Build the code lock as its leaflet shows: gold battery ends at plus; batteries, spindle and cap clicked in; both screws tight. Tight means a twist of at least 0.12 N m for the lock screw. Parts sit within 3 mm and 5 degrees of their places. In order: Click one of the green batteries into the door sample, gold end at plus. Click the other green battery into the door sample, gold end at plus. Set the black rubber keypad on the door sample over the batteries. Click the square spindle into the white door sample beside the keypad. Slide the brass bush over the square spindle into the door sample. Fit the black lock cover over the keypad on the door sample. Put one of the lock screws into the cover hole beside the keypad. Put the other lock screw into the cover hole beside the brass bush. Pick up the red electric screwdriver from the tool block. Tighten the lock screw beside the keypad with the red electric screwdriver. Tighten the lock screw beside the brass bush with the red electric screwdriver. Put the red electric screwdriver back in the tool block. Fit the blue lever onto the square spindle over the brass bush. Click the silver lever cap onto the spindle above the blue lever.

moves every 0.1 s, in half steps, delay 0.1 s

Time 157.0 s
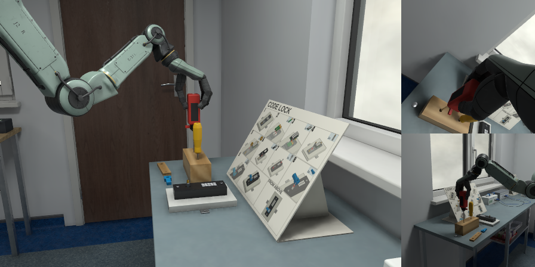C514 R496534515504600497599496514036t519529648i527583650m504584651r484576646e414519451

hold
hold
R500504500
R500514500
R498532499
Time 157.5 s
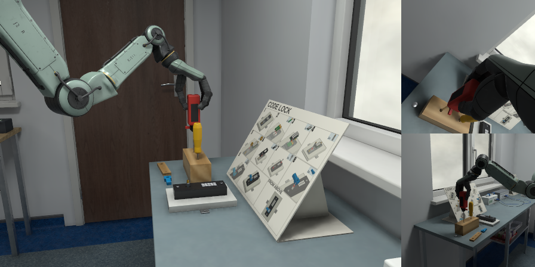C514 R496535515505600497599496514036t519529648i527583650m504584651r484576646e414519450

R498550499
R497570498t506536487i500475492m501485495
R498584496
R506554502
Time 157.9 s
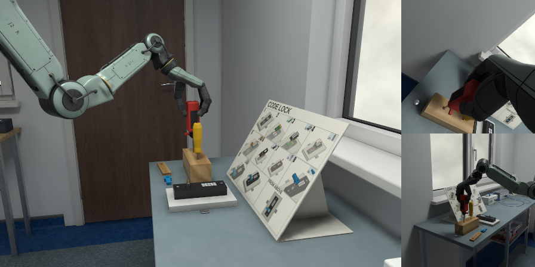C514 R495544515505600497599496514036t517529648i527582650m504585650r484576646e413520449

R500516500
Rt504537488m501487496
hold
hold
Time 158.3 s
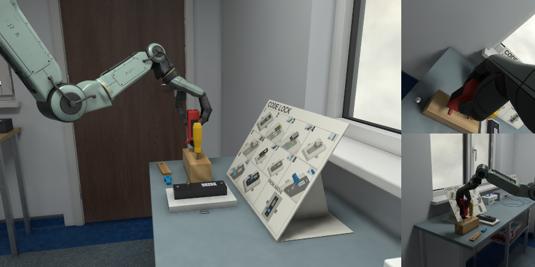C514 R495548515505600497599496514036t518528648i527582650m505584650r484576646e411522447

Rt503537487
hold
hold
R500500500t501519495i500488497m500493498
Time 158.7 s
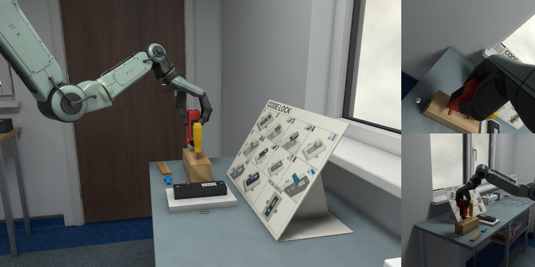C514 R495549515504600497599496514036t518529648i527582650m505585650r484576646e411522447

Rt501500500i500499500m500499500
Rt500499500i500501500m500501500r500501500
hold
Rt500501500i500501500m500501500r500502500
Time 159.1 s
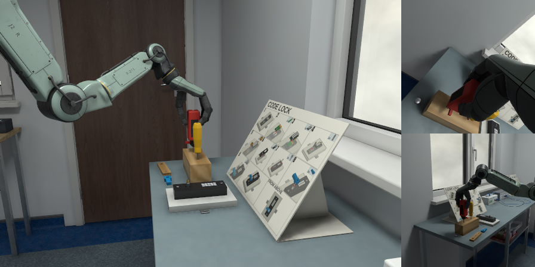C514 R496549515505600497599496514040t518526648i528584650m505586651r484576646e411522447

Rt501500500i500501500m500501500r500502500
Rt501496500i500505500m500505500r500506500
Rt501492500i500509499m500508499r500512500
Rt501490500i500510499m500509499r500516500
Rt501492500i500509499m500508499r500513500
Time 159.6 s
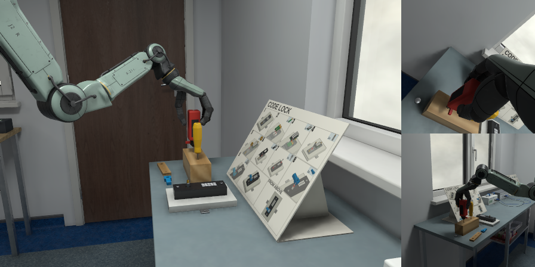C514 R496549515505600497599496514052t519521648i528591650m505592650r484586646e411522447

Ri500505500m500504500r500510500
hold
hold
hold
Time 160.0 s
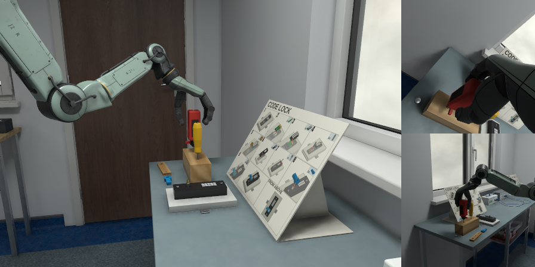C514 R495549515505600497599496514064t520514648i528598650m505598650r484598646e411522447

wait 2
R500490500
R500478500
R500464500
R500456497
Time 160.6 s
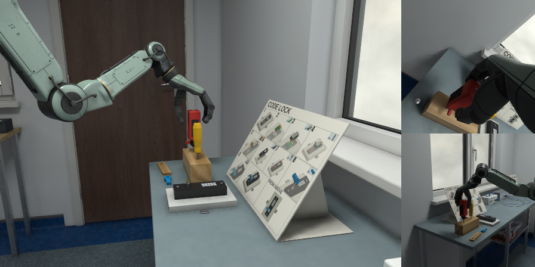C514 R496546515505600497599496514064t520514648i528598650m505598650r484598646e411522447

R498448496
R495446494
R487452488
R480462480
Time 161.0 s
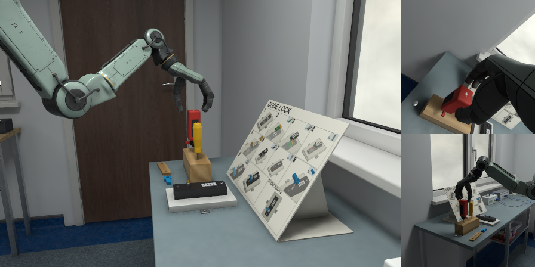C514 R495535514505600498599495514064t520514648i528598650m505598650r484598646e413520449

R483474483
R488484489
hold
R498500499
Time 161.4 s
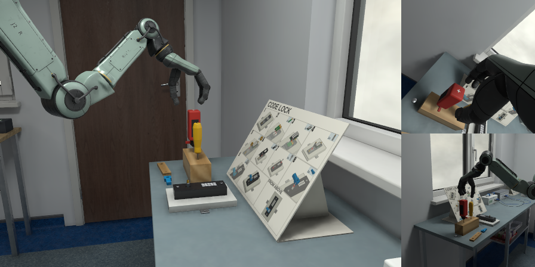C514 R491529511505600498599495514064t520514648i528598650m505598650r484599646e413520449

hold
hold
hold
Rt500497501i499504501m500494498r500498499
Rt500489502i497513502m501479487r500482494
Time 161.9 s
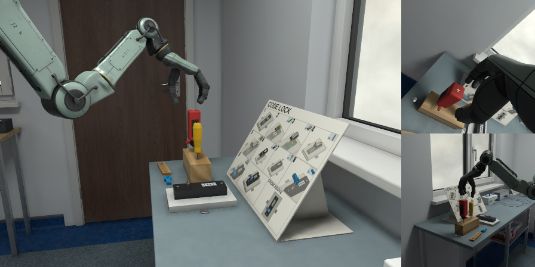C514 R491529511505600497599496514064t520514648i528598650m505598650r484598646e413520449

Rt500480501i494521500m502463467r501459474
Rt500478499i493520498m502464451r502456451
Rt500484497i495514497m504477460r503471443
Rm502492475r502490462
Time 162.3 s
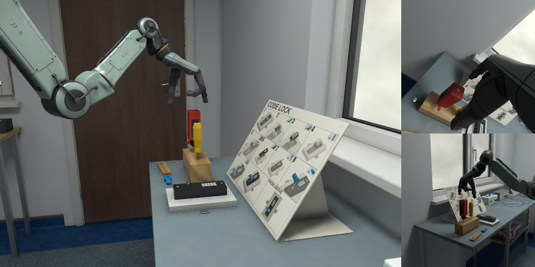C514 R491529511505600497599496514077t520493649i521621650m508557607r485552607e413520449

Rm500497492
Rm500500494r500500495
Rt500506501i500498500r500500498
R498498499502496497500t500510501i500495501
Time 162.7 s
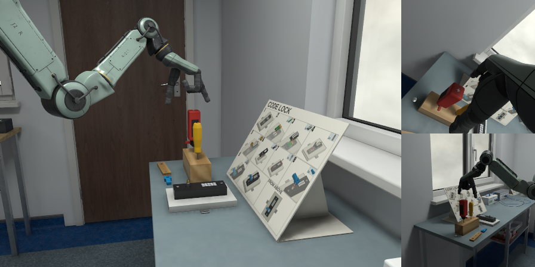C514 R491529511505600497599496514082t519487647i520625648m508552591r487548580e413520449

R498498496505492494500t500512501i500493501
R495498494510482490500t500512500i500491501
R492500491515474483500t500511500i500490501
R488502489517464477500t500510499i500489500
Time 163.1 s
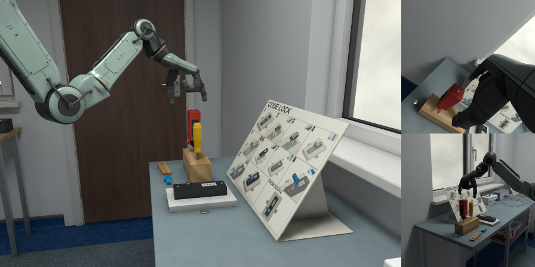C514 R491529510511599503597489523062t520502649i520615650m508553590r487548580e410523445

R484504488517456473500t500510496i500489500
R482508487516452472500t501511488i500489496
R481512489511452471500t502512482i500490490
R482514491507452470500t502508485i501490486
